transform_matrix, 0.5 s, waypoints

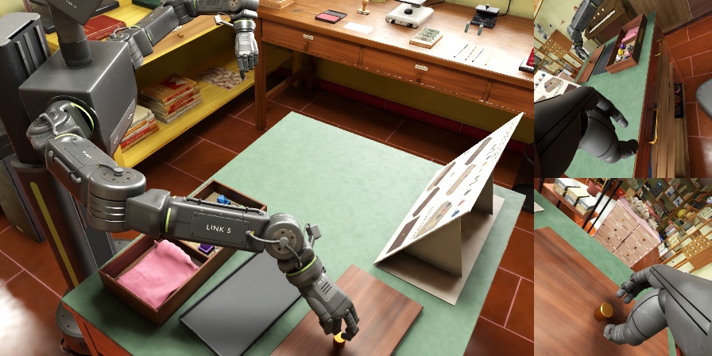R 681 -505 891, 9 -6 -99, 81 -57 11, 38, tips 12 14 104, 20 64 105, 5 65 105, -8 34 55, -18 33 50. L 412 252 988, 1 -1 -100, -18 98 -1, 11, tips 13 -23 104, 13 -56 105, 6 -36 62, -8 -34 55, -18 -33 50. Base. Camera 604 -981 1630, -7 76 -64, 100 10 0
right matrix: 0.576 0.813 0.088 0.681 0.817 -0.573 -0.059 -0.505 0.003 0.106 -0.994 0.891; gripper: 0.038; thumb: 0.012 0.014 0.104; index: 0.020 0.064 0.105; middle: 0.005 0.065 0.105; ring: -0.008 0.034 0.055; little: -0.018 0.033 0.050
left matrix: -0.984 -0.176 0.007 0.412 -0.176 0.984 -0.012 0.252 -0.005 -0.013 -1.000 0.988; gripper: 0.011; thumb: 0.013 -0.023 0.104; index: 0.013 -0.056 0.105; middle: 0.006 -0.036 0.062; ring: -0.008 -0.034 0.055; little: -0.018 -0.033 0.050
base: 0.000 0.000 0.000

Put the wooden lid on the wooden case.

right matrix: 0.576 0.813 0.088 0.692 0.818 -0.573 -0.059 -0.510 0.003 0.106 -0.994 0.861; thumb: 0.013 0.014 0.104; index: 0.020 0.065 0.105; little: -0.018 0.032 0.050
left matrix: -0.984 -0.176 0.007 0.412 -0.176 0.984 -0.013 0.252 -0.004 -0.014 -1.000 0.988; thumb: 0.012 -0.023 0.104; index: 0.013 -0.055 0.105; middle: 0.005 -0.036 0.062; ring: -0.008 -0.034 0.054; little: -0.018 -0.033 0.049
